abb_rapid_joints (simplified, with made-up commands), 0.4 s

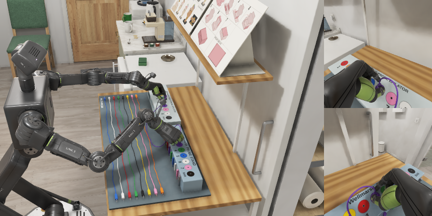R joints 60 18 -34 77 12 -83 88, 706 -193 120, 45 35 -82, 61 -79 0, 4, tips 17 33 124, 17 59 125, 6 45 62, -10 43 56, -22 42 51. L joints 74 28 -63 76 30 -77 106, 708 178 123, 45 -36 -82, -62 -79 0, 6, tips 16 -33 124, 16 -62 126, 6 -45 64, -10 -43 56, -22 -41 51. Torso joints 417. Base. Camera 342 -1471 1148, 18 82 -54, 98 -20 2
T_ROB_R: MoveAbsJ [59.7,18.2,-33.7,77.3,11.9,-83.1,88.0], v10, fine, tool0;
T_ROB_R: g_MoveTo 4.4;
T_ROB_R: Set_thumb [16.6,32.8,124.2];
T_ROB_R: Set_index [17.0,59.3,125.5];
T_ROB_R: Set_middle [6.4,45.1,62.3];
T_ROB_R: Set_ring [-10.1,43.1,55.9];
T_ROB_R: Set_little [-22.0,42.1,50.9];
T_ROB_L: MoveAbsJ [74.2,27.9,-62.7,76.5,30.5,-77.0,105.9], v10, fine, tool0;
T_ROB_L: g_MoveTo 5.8;
T_ROB_L: Set_thumb [16.1,-32.7,124.3];
T_ROB_L: Set_index [15.8,-62.4,126.1];
T_ROB_L: Set_middle [6.2,-44.8,63.7];
T_ROB_L: Set_ring [-10.3,-42.6,56.1];
T_ROB_L: Set_little [-22.1,-41.4,51.2];
Set_torso [417.4];
Set_base [0.0,0.0,0.0];

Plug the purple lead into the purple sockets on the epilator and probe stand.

T_ROB_R: MoveAbsJ [60.0,18.2,-33.6,77.4,12.0,-83.6,87.9], v10, fine, tool0;
T_ROB_R: g_MoveTo 4.1;
T_ROB_R: Set_thumb [15.5,32.8,124.2];
T_ROB_R: Set_index [16.0,60.3,125.5];
T_ROB_R: Set_middle [6.4,44.1,67.7];
T_ROB_R: Set_ring [-10.1,41.7,60.4];
T_ROB_R: Set_little [-22.0,40.8,54.2];
T_ROB_L: MoveAbsJ [74.5,27.7,-62.5,76.3,30.6,-77.2,105.7], v10, fine, tool0;
T_ROB_L: g_MoveTo 4.6;
T_ROB_L: Set_thumb [14.9,-32.4,124.3];
T_ROB_L: Set_index [15.9,-60.8,125.5];
T_ROB_L: Set_middle [6.2,-43.2,72.8];
T_ROB_L: Set_ring [-10.2,-39.2,64.4];
T_ROB_L: Set_little [-20.8,-38.9,58.8];
Set_base [0.0,0.1,0.0];
